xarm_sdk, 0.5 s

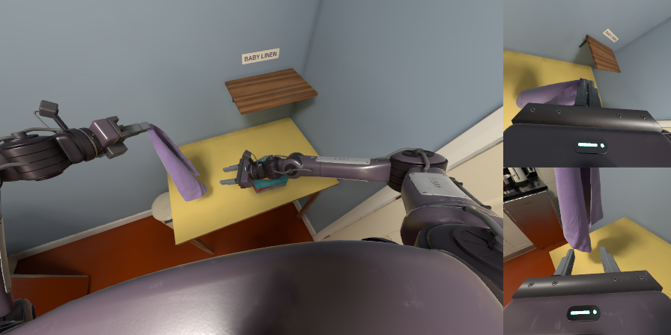R 484 31 258, 26 86 -44, 96 -29 -1, 48. L 522 218 516, 73 -55 -41, -20 -74 64, 2. Base. Camera 125 -12 841, 54 -10 -83, -18 -98 0
right.set_servo_cartesian([483.9, 30.9, 257.8, -179.2, -63.7, 72.2])
right.set_gripper_position(375)
left.set_servo_cartesian([522.1, 218.2, 515.7, 122.6, -40.4, 30.3])
left.set_gripper_position(15)
base.move(0.0, 0.0, 0.0)

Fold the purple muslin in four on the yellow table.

right.set_servo_cartesian([477.0, 26.2, 251.9, -179.5, -65.9, 74.8])
left.set_servo_cartesian([506.5, 223.2, 515.1, 122.6, -40.2, 14.7])
left.set_gripper_position(6)
